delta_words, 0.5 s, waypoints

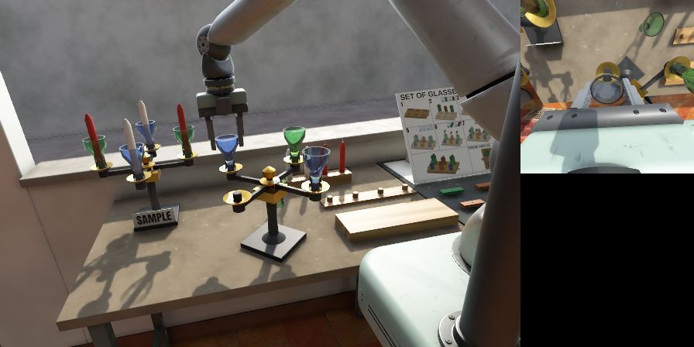R -98 242 758, 1 100 -1, 98 -1 19, 55. Base. Camera 488, -3 40 92, 100 7 0

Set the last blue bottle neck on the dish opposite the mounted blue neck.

R up 1 open 23 B500500500
